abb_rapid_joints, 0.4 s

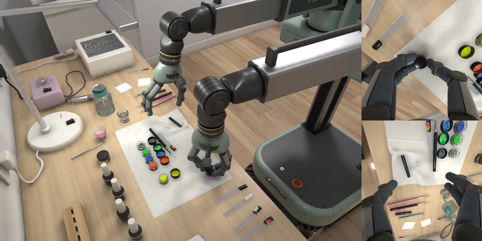R joints 0 93 214 1 -79 -6, 742 -166 77, 24 2 -97, 97 9 24, 95, tips 0 -58 146, 12 54 146, -12 54 147. L joints -8 89 266 0 -89 145, 729 74 26, 0 0 -100, 74 -68 0, 16, tips 0 17 145, 12 -17 146, -12 -17 146. Torso joints 535. Camera 969 418 602, -31 -65 -69, -88 48 -6
T_ROB_R: MoveAbsJ [0.2,92.7,213.6,1.5,-78.7,-5.7], vmax, fine, tool0;
T_ROB_R: g_MoveTo 95.1;
T_ROB_R: Set_thumb [0.0,-58.1,145.6];
T_ROB_R: Set_index [11.5,54.0,146.4];
T_ROB_R: Set_middle [-11.5,54.1,146.6];
T_ROB_L: MoveAbsJ [-8.1,88.8,266.0,-0.2,-88.7,145.5], vmax, fine, tool0;
T_ROB_L: g_MoveTo 16.4;
T_ROB_L: Set_thumb [0.0,17.0,144.9];
T_ROB_L: Set_index [11.5,-16.6,145.7];
T_ROB_L: Set_middle [-11.5,-16.6,145.6];
Set_torso [534.7];

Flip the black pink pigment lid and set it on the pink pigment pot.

T_ROB_R: MoveAbsJ [0.2,92.7,213.9,1.5,-78.7,-5.7], vmax, fine, tool0;
T_ROB_R: g_MoveTo 65.4;
T_ROB_R: Set_thumb [0.0,-46.8,145.7];
T_ROB_R: Set_index [11.5,32.4,132.0];
T_ROB_R: Set_middle [-11.5,33.4,133.1];
T_ROB_L: MoveAbsJ [-8.2,88.4,263.8,-0.2,-88.4,83.2], vmax, fine, tool0;
T_ROB_L: g_MoveTo 1.8;
T_ROB_L: Set_thumb [0.0,-3.9,135.0];
T_ROB_L: Set_index [11.5,-0.6,139.8];
T_ROB_L: Set_middle [-11.5,0.1,138.9];
